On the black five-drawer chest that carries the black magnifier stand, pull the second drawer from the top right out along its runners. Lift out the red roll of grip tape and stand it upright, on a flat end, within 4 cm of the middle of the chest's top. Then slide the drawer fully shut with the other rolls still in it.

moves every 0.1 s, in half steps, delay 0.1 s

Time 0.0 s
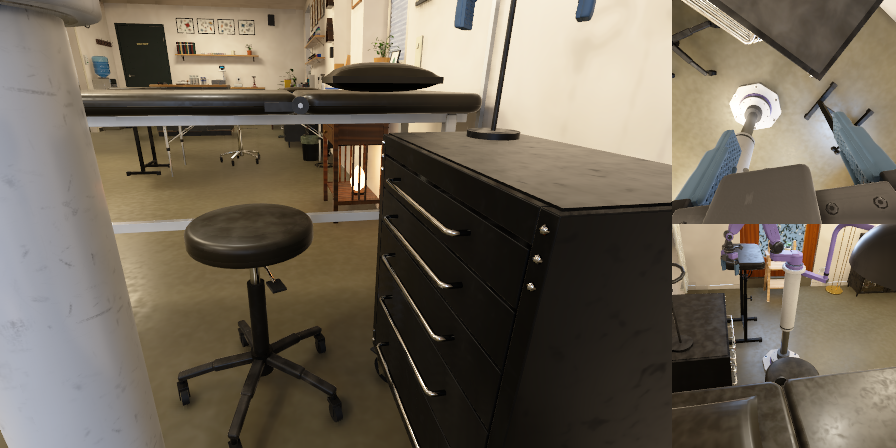C522 R543488347500600500581500442094e498384329

hold
R492504510502498500500
R478512528504496500500
R462522548506492498500
R448530566508488498500
R442532574510488498500
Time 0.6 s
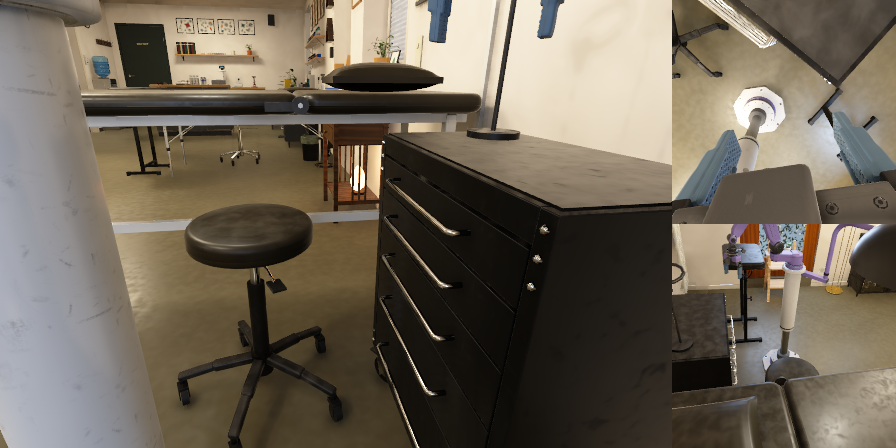C522 R537492355501600504584501445094e496384332

R440534578510488498500
R438534578512488498500
R438534578512486498500
R438536578512486498500
R440540576510488498500
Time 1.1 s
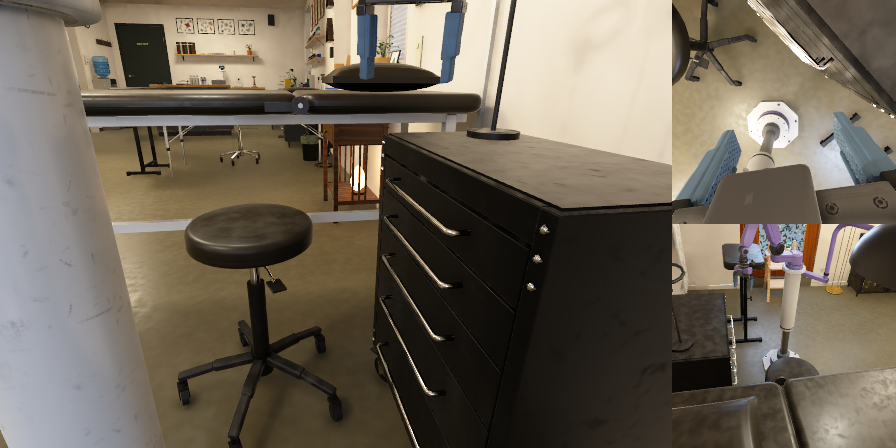C522 R520501377502599514590504457094e494386345

R442542572510488498500
R444542570512488498500
R450542566510488498500
R454542560510488498500
R454542558510490498500
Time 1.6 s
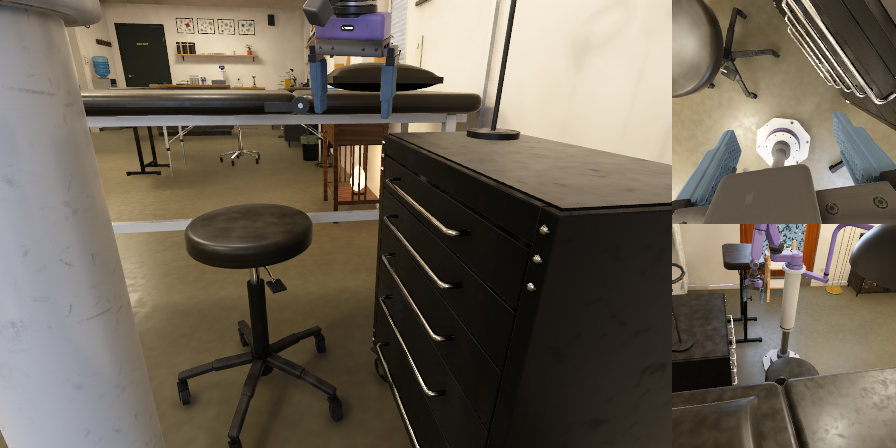C522 R504513396502597523594505468094e492394360

R452544560510490498500e474550526
R452544560510490500500
R456540556508490500500
R466532542506492500500
R474526536506494500500
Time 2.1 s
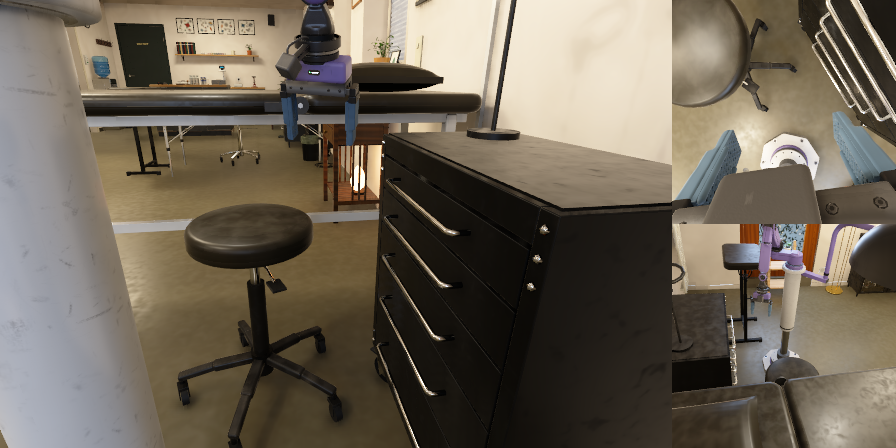C522 R492525411502595530597506477094e485408367

R474524534508494498500
R472526534508494498500
R466532540510492498500
R460538548510492498500
R454544554512490498500
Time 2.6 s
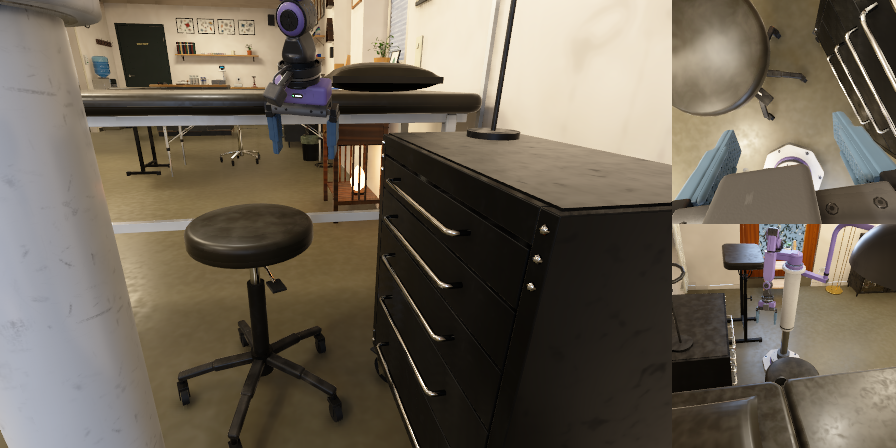C522 R484533422500594534599506484094e480417374

R448550562514488498500
R444554568514488496500
R442554568514488496500
R442554568514488496500
R444554568514488498500
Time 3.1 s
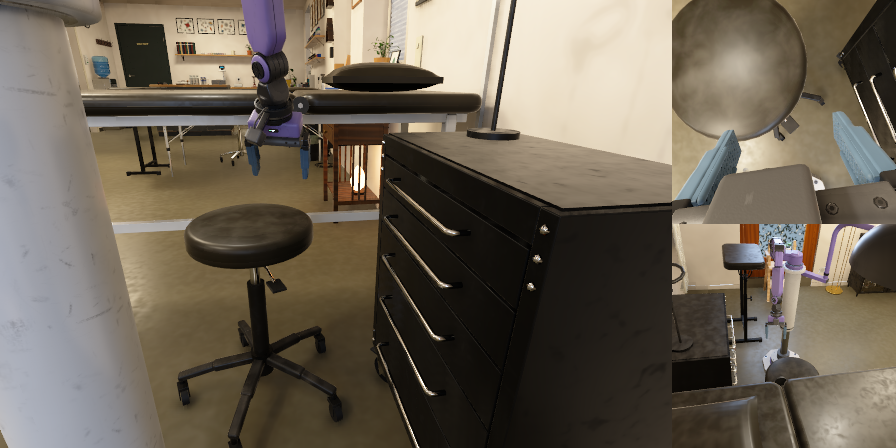C522 R469548440498590543600505496094e471435381

R444554570514488498500
R442552570512488498500
R444552570510488498500
R444554570512488498500
R446556566512488498500
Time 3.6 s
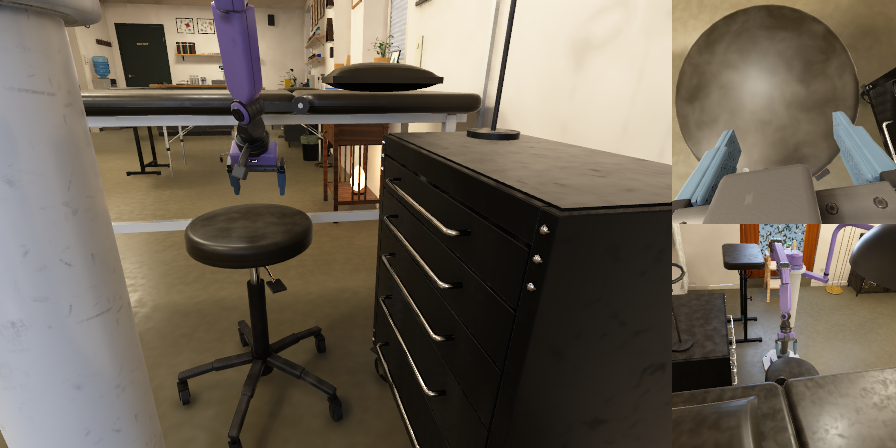C522 R453563459494585552600502508094e462458388

R452560560510490498500
R466560544506492498500
R482558524504496498500
R494548512
R500534504
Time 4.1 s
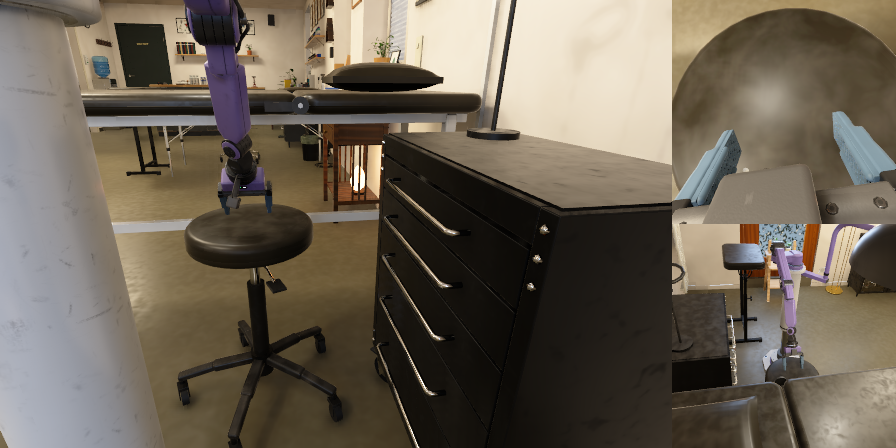C522 R443579470491582556599500515094e456480395

R500516502
R500506500
hold
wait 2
R500502500
R500508500
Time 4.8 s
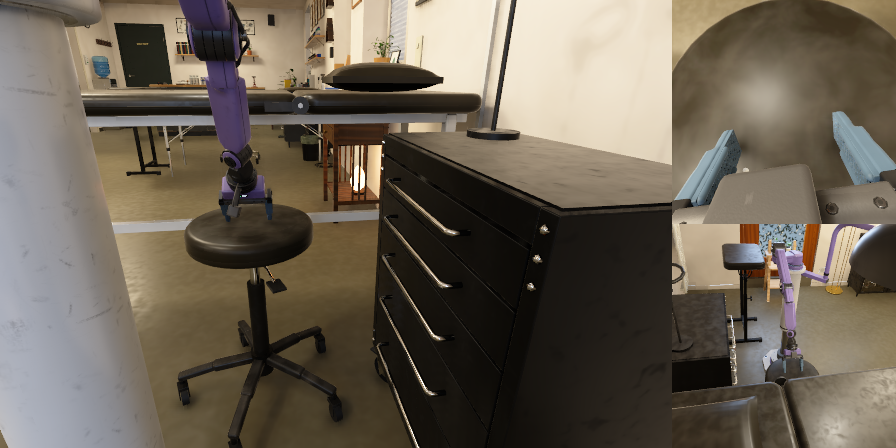C522 R443583471492582557599500515094e456485395

R500512500
R500514502
R494516498
R480518492
R462520484
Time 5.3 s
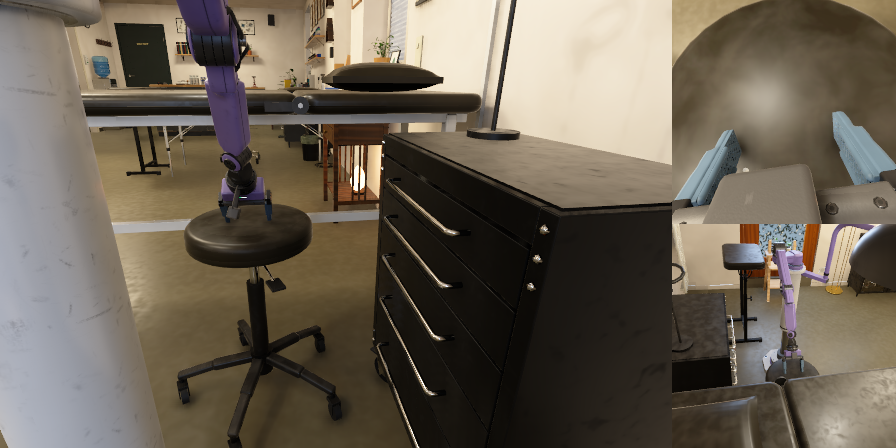C522 R443584472492581558599500515094e456487395

R442520480
R432520478
R434520478496496500500
R434520476
R434520476
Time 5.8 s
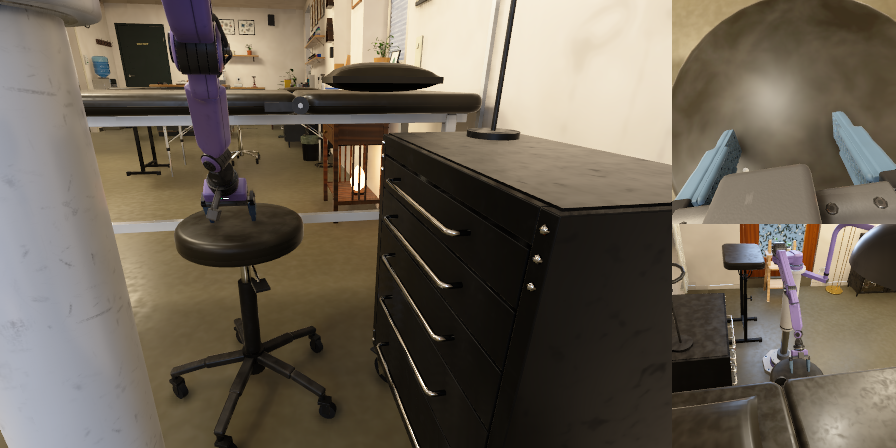C522 R431584471492581559599500513094e449490391

R440522476
R448522476
R458524476
R470524478
R482524478
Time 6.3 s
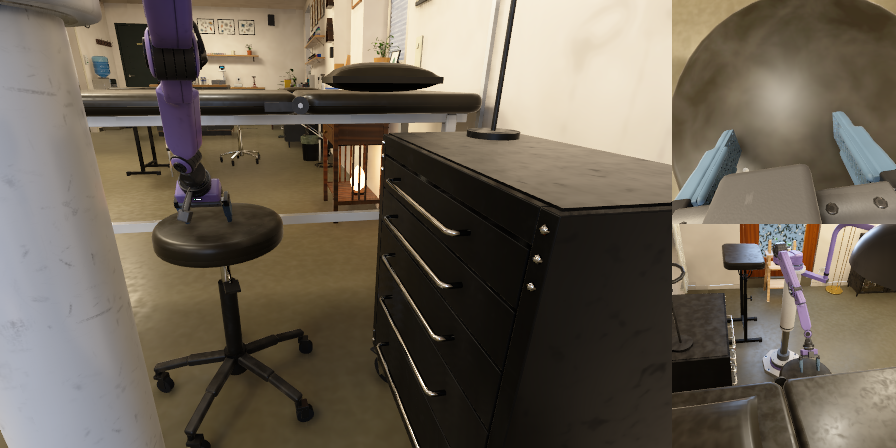C522 R416584469492580559599500514094e441492390

hold
hold
hold
Re494494514
R502498498498500500496e500494502
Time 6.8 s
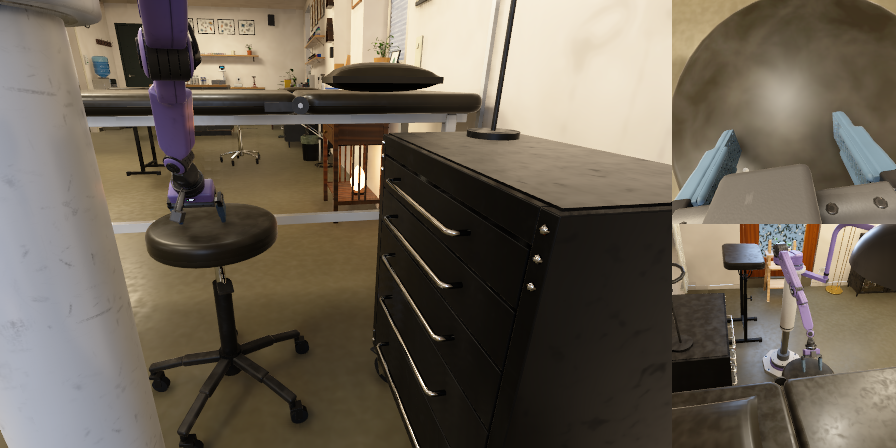C522 R414584468491580559599500515094e440492390

R512492486494500500500e508482496
R526482478494500498500
R548466470494502492500
R568458464494504486494
R584470458492506480500
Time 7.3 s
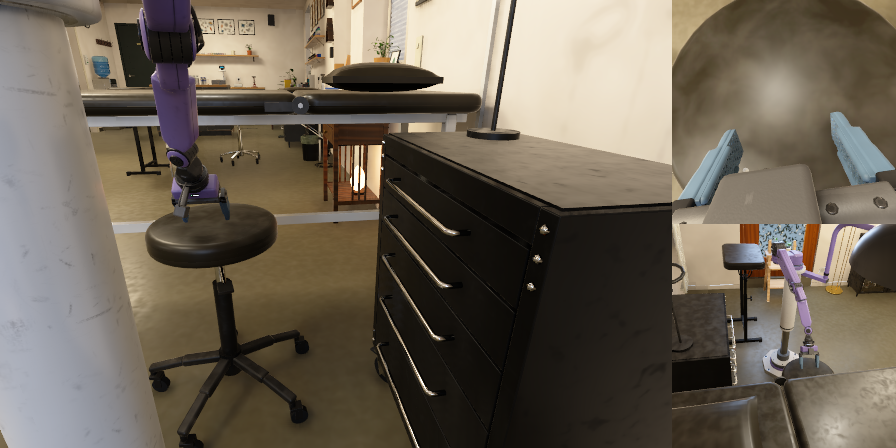C522 R420579464494583556599497514090e442485388

R592486454490508474493e524464478
R596494452488508472500
R598496450488508472493
R598496450490508472500e518466502
R596496452490508472494e516464512
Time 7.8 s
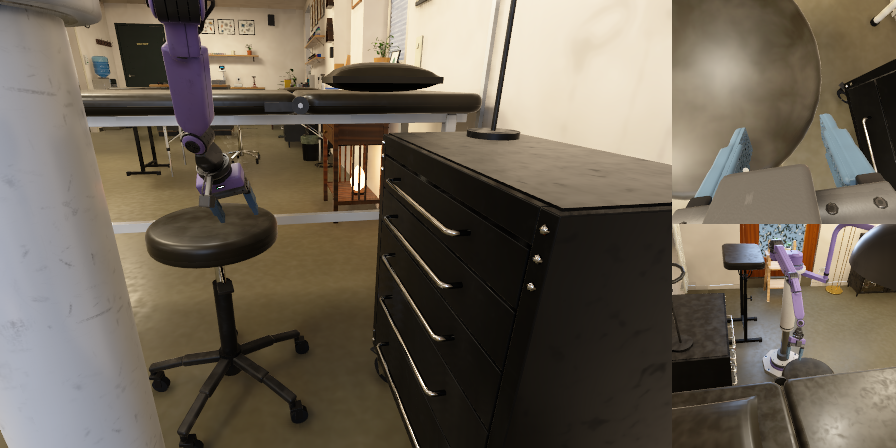C522 R445575451517586548597476509070e449474383

R596494452488508472500e518468518
R596492450488510472493e518474518
R596492452490510472500e520482518
R596492452490508472493e524490512
R596492450490508472500
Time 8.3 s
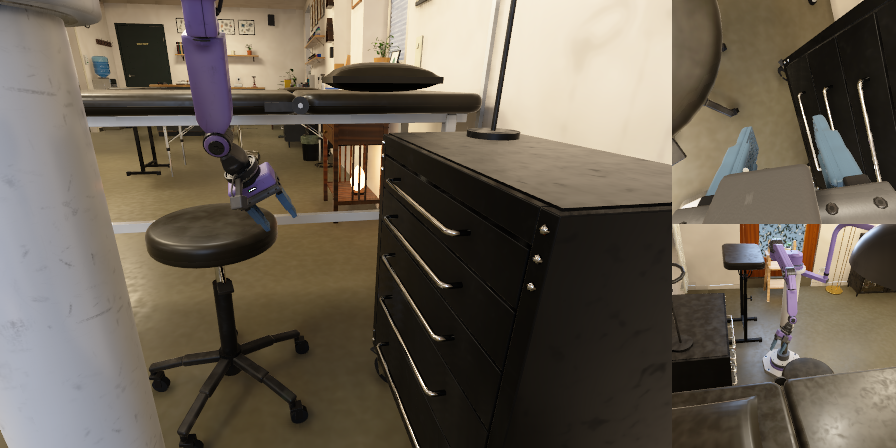C522 R472573437543582537587452505057e454466387

R596492450490508472494
R596492450488510470500
R596492450488510470493
R594492450490508472500
R592490450490508472492
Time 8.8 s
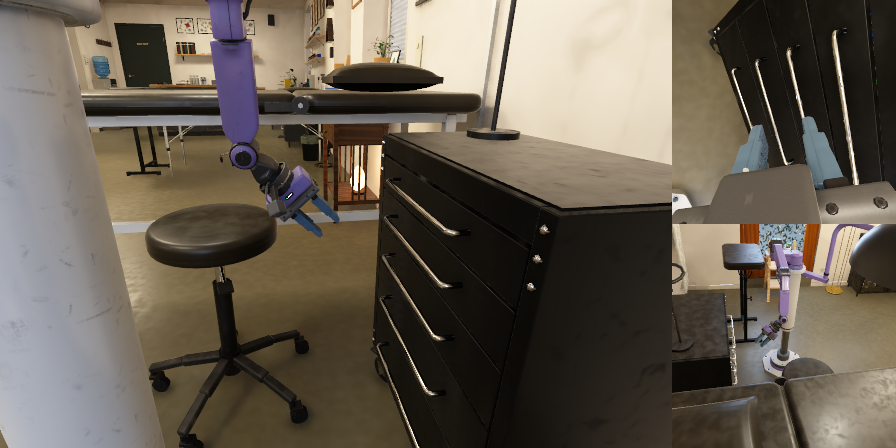C522 R498571423567570524571430505037e463467388

R588490452490508474500
R578490458490508476500
R560492468492506482500e530514504
R538496480496502488500e520510510
R516498492
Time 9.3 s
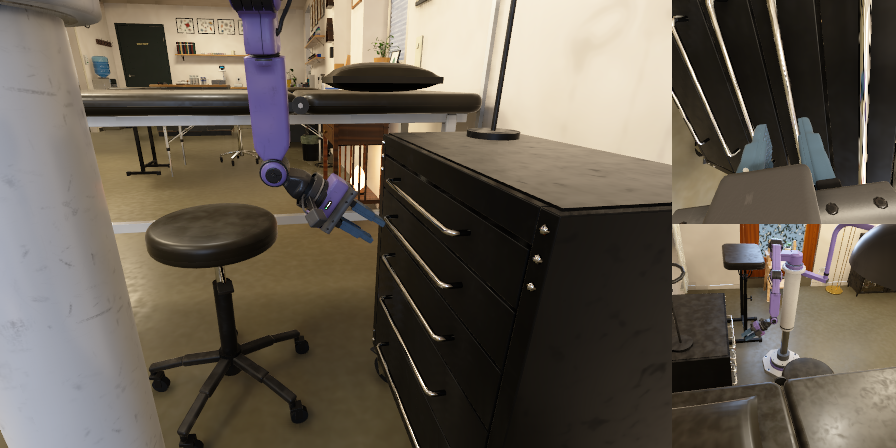C522 R521568411582555514555417508029e473471387

R504500498
hold
hold
R514508502
R532518506
R546528508
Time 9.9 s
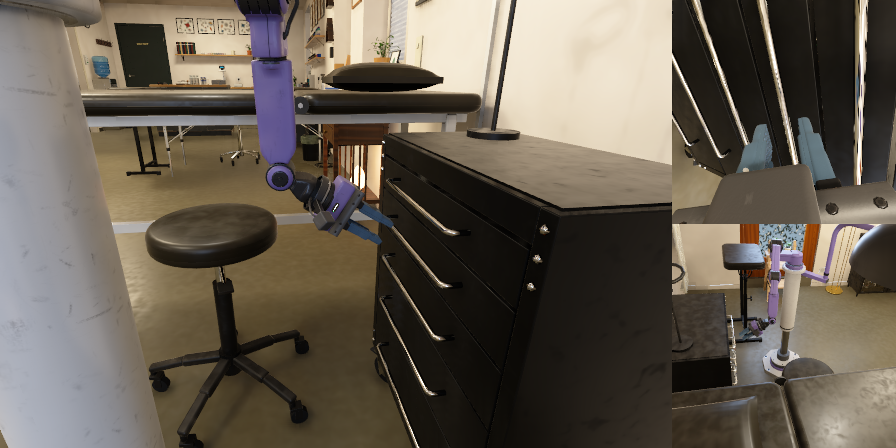C522 R524569410584553513553415508029e476472388

R550530510
R544526508500500500500
R534520506
R524516504
R518512502
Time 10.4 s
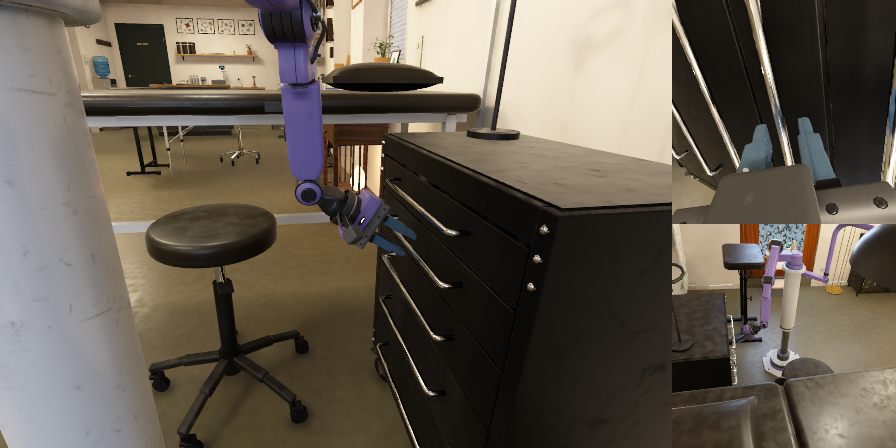C522 R536576412584553513552415508029e484481385

R510506502
hold
hold
R500500498500500500471
hold
R500500500
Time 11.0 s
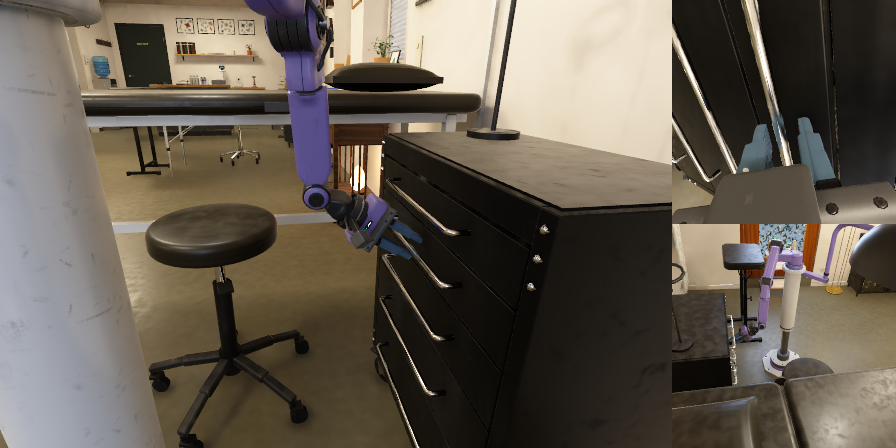C522 R539577413584553513553415508029e486483384

hold
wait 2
R484496498
R466494494
R442494490
R424494488e444488512
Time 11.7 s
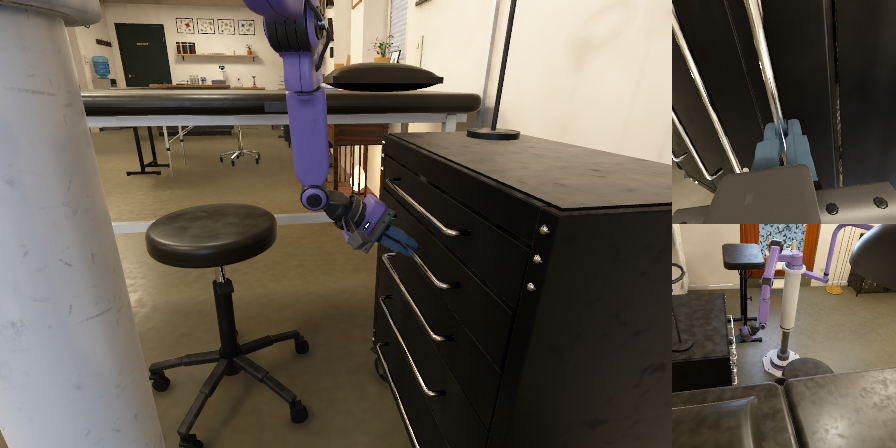C522 R536578412584553513553415508010e485483384

R412494486
R402494484
R394494485
R394494485
R394494485e406494506
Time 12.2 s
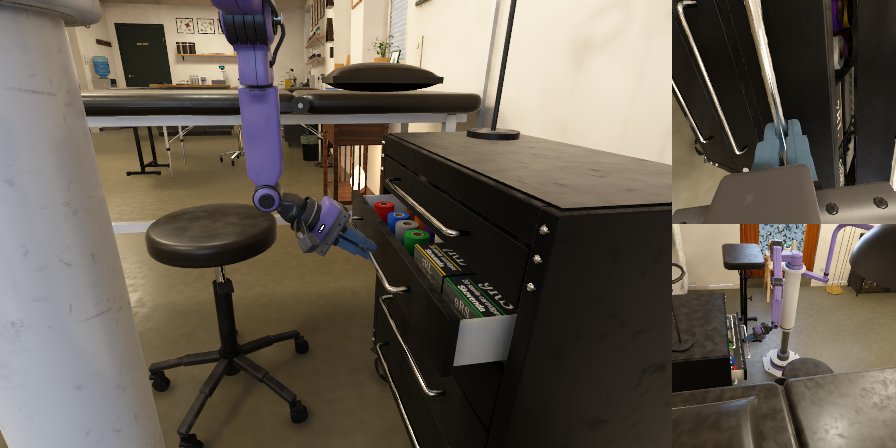C522 R514578409583553513553416508010e467481389

R394494485
R394494487
R394494487
R398494487
R404494488e416496484
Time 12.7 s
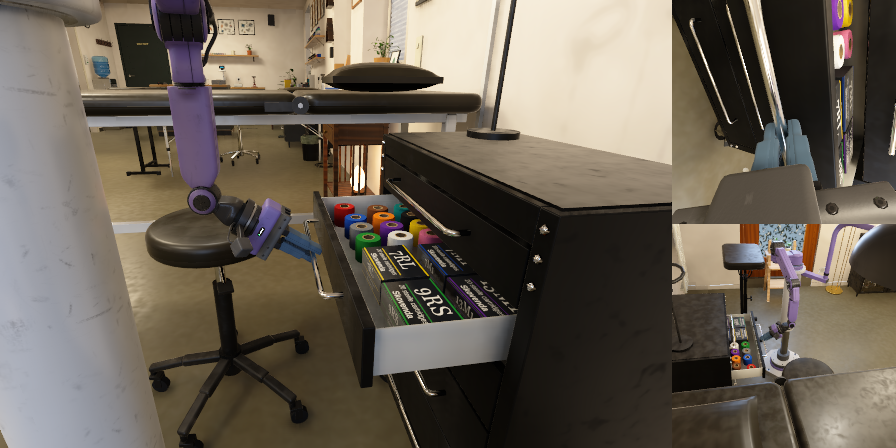C522 R488578404584553512553415508010e444480390

R418494490e432498482
R434494492
R454494496
R466494498502498500519
R478494500
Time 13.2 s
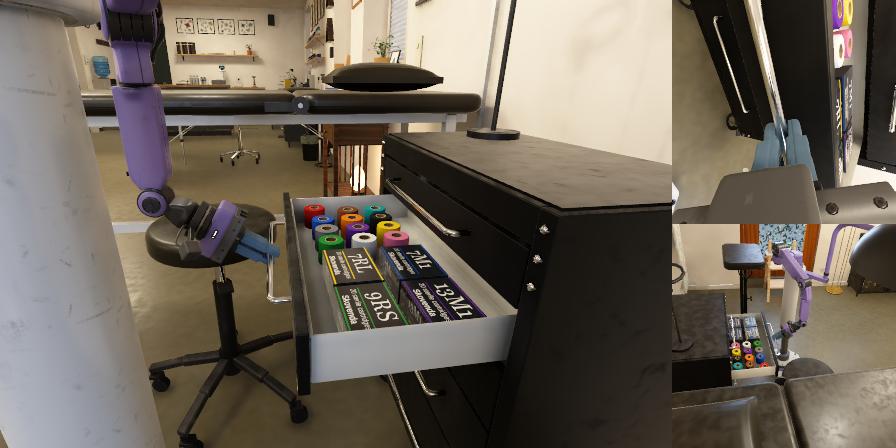C522 R471578402584553512553415508010e429481387

hold
hold
hold
hold
hold
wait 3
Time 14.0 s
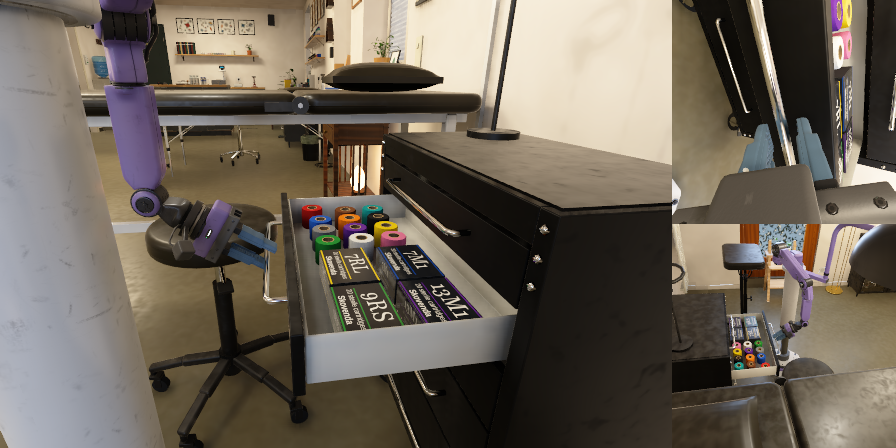C522 R468577402584553513552415508029e427480387

hold
hold
R482488498
R466470498500500502500
R474444512502500508500
R494426530504498516507e518402510
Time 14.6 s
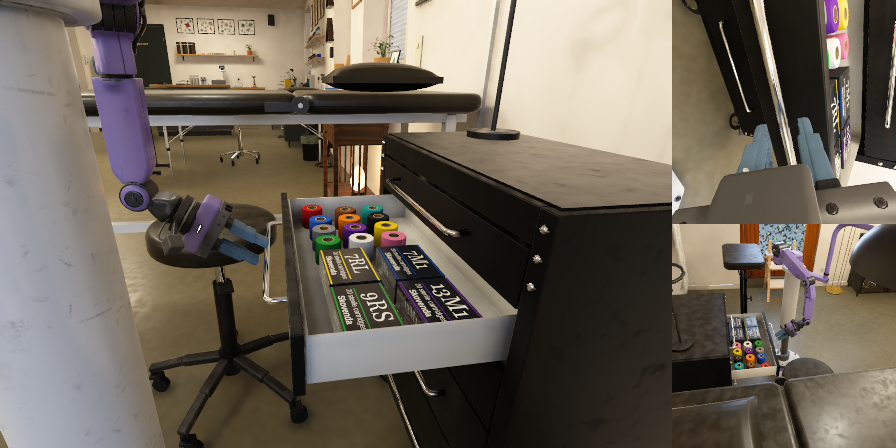C522 R464574401583554513553416508029e423476386

R512428548506496524500
R522440560506496530500
R526464570508496532500
R528488576508494534511
R528500578508494534500e582476508
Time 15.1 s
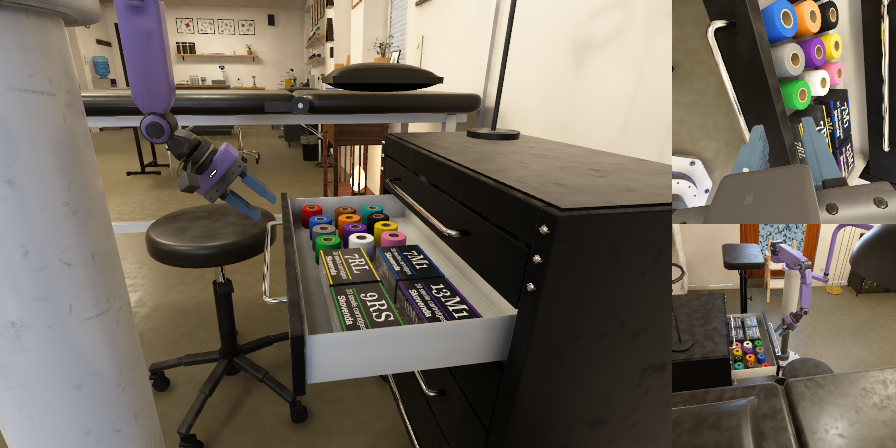C522 R467557415568571519572430506036e436451390

R528504578510494534500
R528506578510494534500
R526506576508494534510
R526504578508494534500
R526502578508494534500
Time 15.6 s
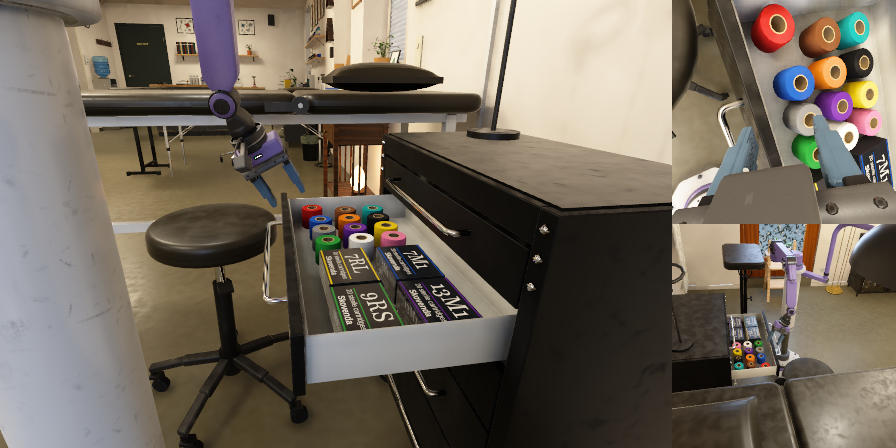C522 R475558437540587529590457506057e457447394

R524500570508494532500
R520500564508496528500
R518502554506496524506
R514502540506498518500
R512500530504498512500
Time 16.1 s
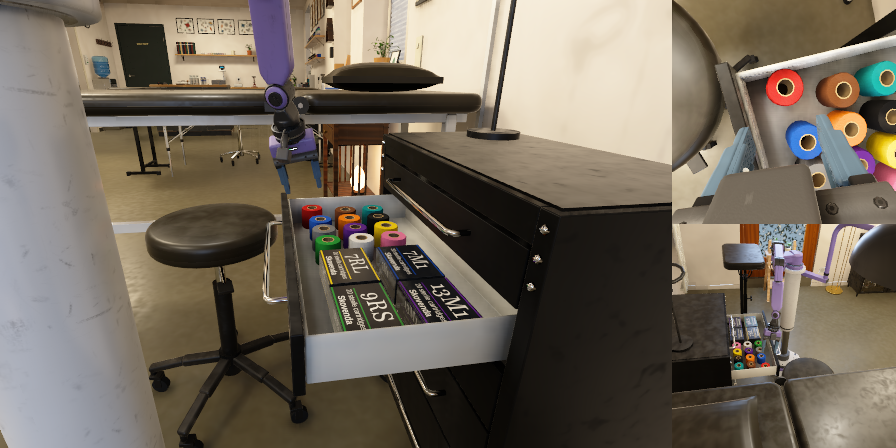C522 R481559455512592536598484508063e472447403

R510500526504498512500
R510500526504498512500
R510500528502498512500
R508500526502498512500
R510498522504500510500
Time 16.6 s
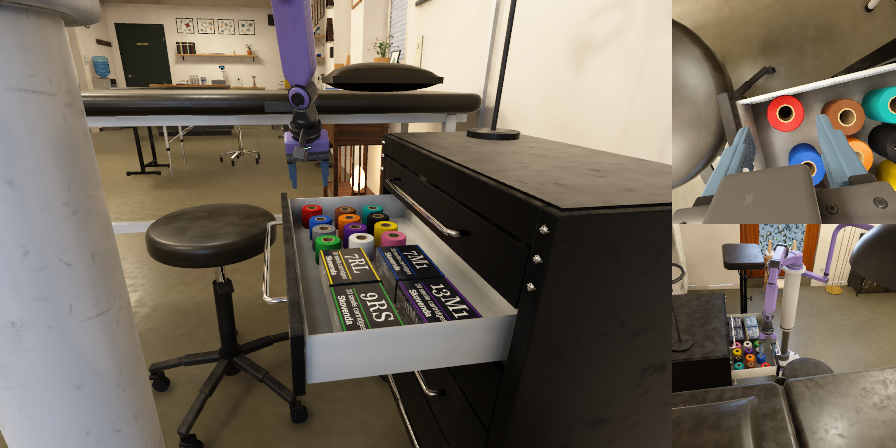C522 R484559463500592539599495510063e477446410

R508500514
R504500506500500502500
R502500500
hold
R500504500
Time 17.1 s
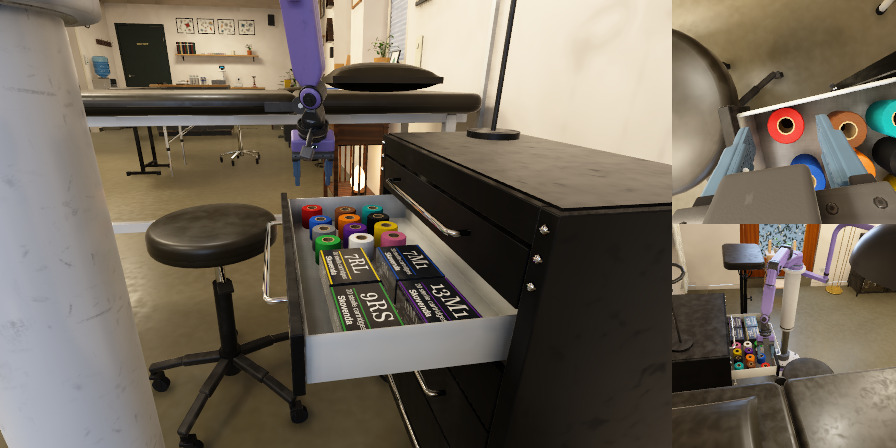C522 R485558466495591540599500511063e479447413

R500522500
R498540500
R498552500
R500558500
R500558500
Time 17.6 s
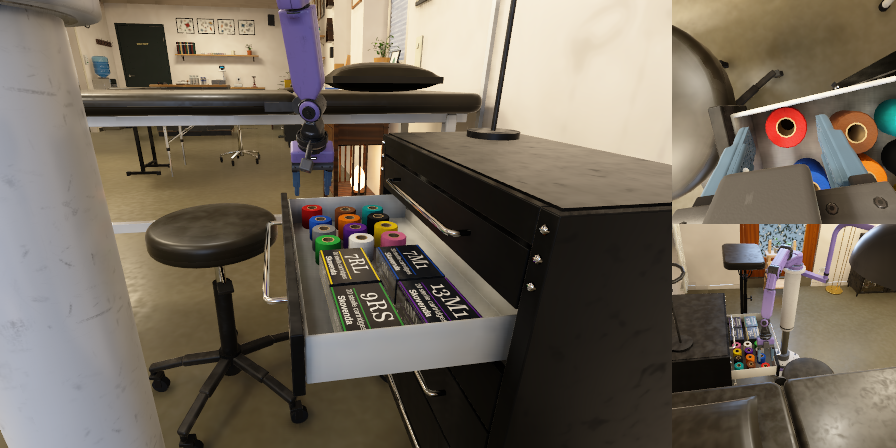C522 R485566466495591540599500511063e478455413

R500552500
R502540500
R502528502
R500514502
hold
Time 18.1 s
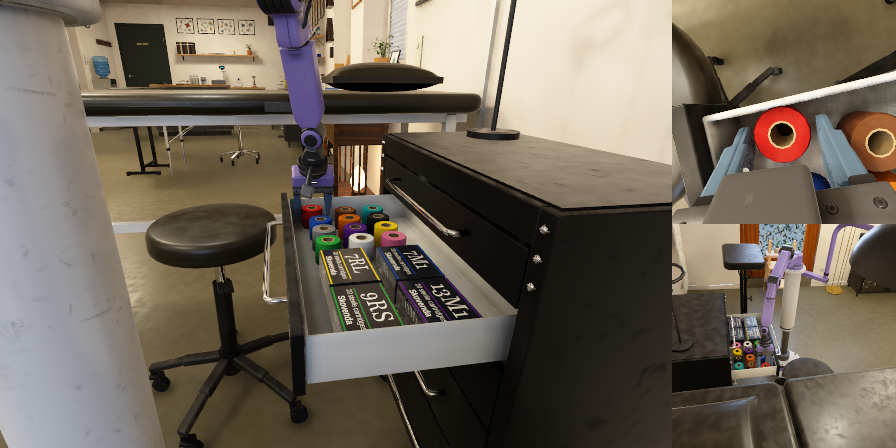C522 R485579466495591540599500511063e477468412

R500500500
hold
R500500500500500500481
hold
hold
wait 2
